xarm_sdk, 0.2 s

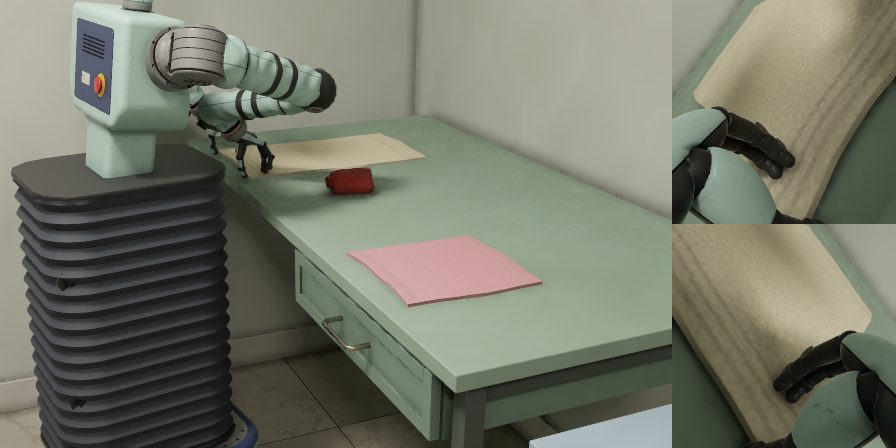R 341 81 813, 5 0 -100, 100 8 5, 43, tips 13 12 104, 17 67 105, 3 67 105. L 372 297 813, 5 -2 -100, -91 41 -5, 43, tips 12 -11 104, 17 -66 105, 3 -67 105. Base. Camera -652 -1872 1445, 50 80 -33, 85 -53 0
right.set_servo_cartesian([341.0, 81.2, 813.2, 177.1, 0.0, 94.6])
right.set_gripper_position(453)
right.move_thumb(12.6, 11.5, 104.2)
right.move_index(17.1, 66.9, 105.4)
right.move_middle(3.3, 67.3, 105.0)
left.set_servo_cartesian([372.1, 296.9, 813.2, -177.2, 0.1, -114.3])
left.set_gripper_position(454)
left.move_thumb(12.4, -11.1, 104.2)
left.move_index(17.4, -66.5, 105.3)
left.move_middle(3.2, -67.2, 105.0)
base.move(0.0, 0.0, 0.0)

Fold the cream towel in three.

right.set_servo_cartesian([340.8, 81.1, 809.2, 177.4, 0.1, 94.5])
right.set_gripper_position(268)
right.move_thumb(13.6, 23.5, 102.7)
right.move_index(17.1, 56.7, 104.0)
right.move_middle(3.3, 62.2, 104.5)
left.set_servo_cartesian([371.6, 297.0, 808.8, -177.4, 0.0, -114.2])
left.set_gripper_position(336)
left.move_thumb(12.9, -21.1, 103.7)
left.move_index(17.4, -60.7, 104.8)
left.move_middle(3.2, -63.2, 105.0)
base.move(-0.1, 0.0, 0.0)
